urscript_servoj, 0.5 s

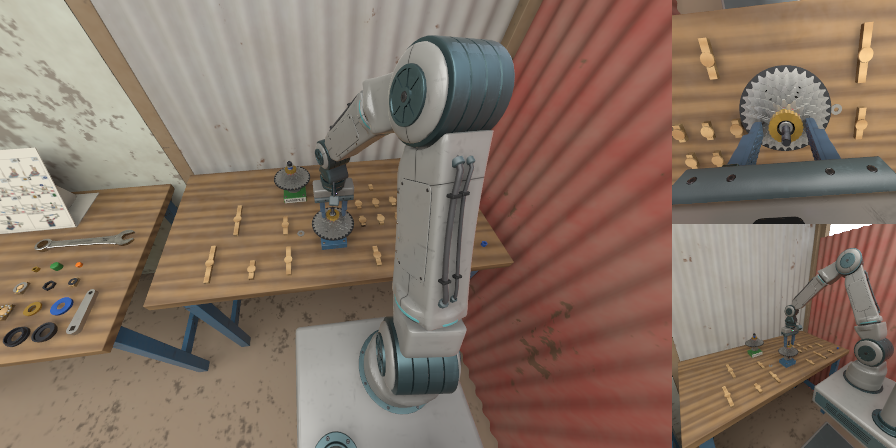R joints 5 24 20 116 -12 41 -157, 491 90 151, 0 0 -100, 0 100 0, 52. Torso joints 569. Base. Head -7 52. Camera -2 141 733, 61 -7 -79, -12 -99 0
servoj([0.0918, 0.4192, 0.3575, 2.0330, -0.2156, 0.7204, -2.7432])
rq_move(134)
set_torso([0.569])
set_base([0.000, 0.000, 0.0000])
set_head([-0.1186, 0.9135])

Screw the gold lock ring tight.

servoj([0.0901, 0.4187, 0.3553, 2.0333, -0.2139, 0.7200, -2.7369])
rq_move(187)
set_base([0.000, 0.000, 0.0003])
